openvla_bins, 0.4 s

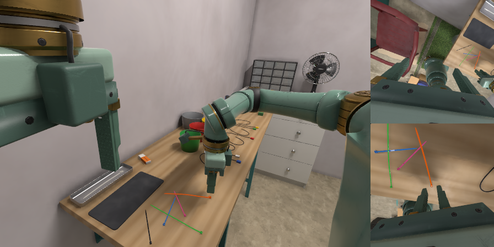R 73 176 543, -4 93 37, 10 -37 92, 24. L -106 63 167, -4 93 37, 30 -34 89, 110. Camera 408, 4 -93 -37

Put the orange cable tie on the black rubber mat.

128 149 135 128 128 128 55 128 128 128 128 128 128 255
